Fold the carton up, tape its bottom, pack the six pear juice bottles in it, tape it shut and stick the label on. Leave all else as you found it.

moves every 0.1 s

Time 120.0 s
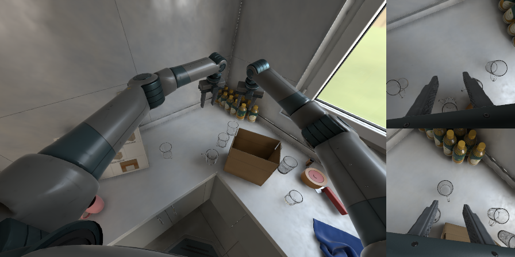C547 R575626410511595529594500465057e602576310 L522626416493598518593500535057e464560347 E512546

B498513559
B498515564
B497517570
B497518575
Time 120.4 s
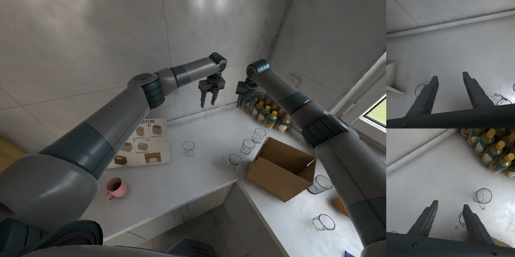C547 R575626410511595529594500465057e603576309 L522626415493598518593500535057e466560347 E512546

B496518579
B496519582
B496520584
B496520586
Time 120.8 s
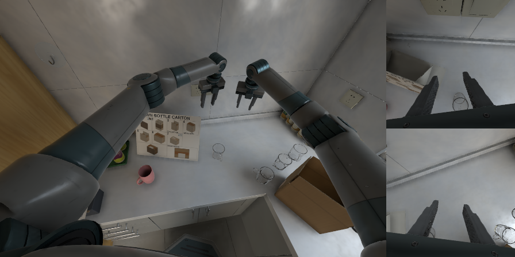C547 R575625410511595529594500465057e604576308 L522625415493598518594500535057e467560347 E512546

B496520587
B496520588
B497520587
B496520585
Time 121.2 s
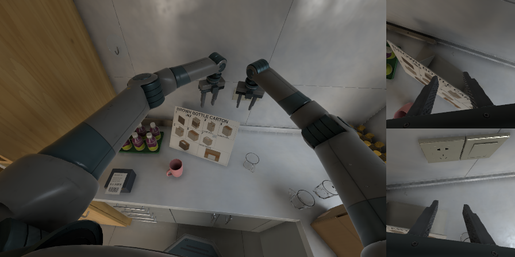C547 R575625410511595529594500465057e604576308 L522626415493598518594500535057e467560347 E512546

B496519583
B496519580
B497518577
B497517572
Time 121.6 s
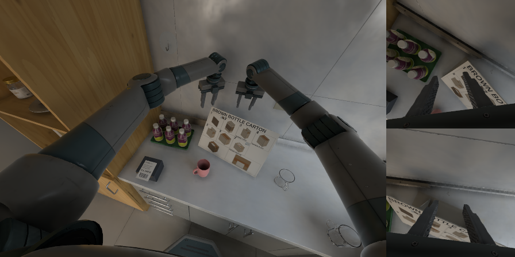C547 R575625410511595529594500465057e604576309 L522625415494598518594500535057e466560347 E512546

B498515567
B498514561
B498513556
B498511549
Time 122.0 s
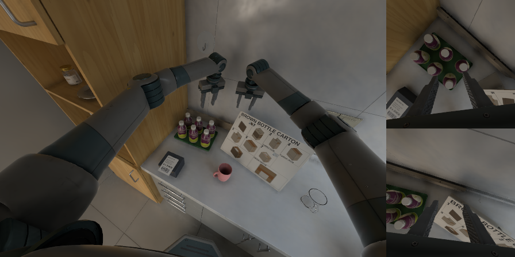C547 R575625410511595529594500465057e603576310 L522626415494598518594500535057e465560347 E512546

B499509542
B499508534
B499507527
B499505519
